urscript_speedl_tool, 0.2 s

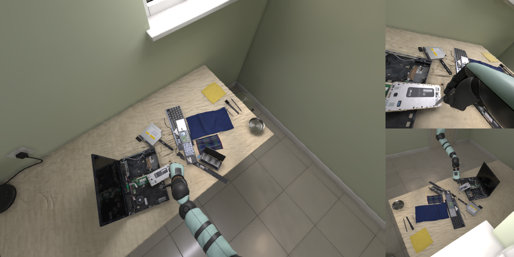R -123 912 101, -26 96 -4, -2 4 100, 0, tips 15 38 124, 21 53 126, 5 51 124, -12 43 55, -28 40 51. Base. Camera 1777, 0 93 38, 100 0 0

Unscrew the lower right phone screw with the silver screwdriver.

speedl(in_tool([0.002, -0.001, -0.017, 0.00, 0.00, 0.00]), a=5)
rq_move(255)
set_thumb([0.000, 0.000, 0.000])
set_index([0.000, 0.000, 0.000])
set_middle([0.000, 0.000, 0.000])
set_ring([0.000, 0.000, 0.000])
set_little([0.000, 0.000, 0.000])
set_base([0.000, 0.000, 0.00])
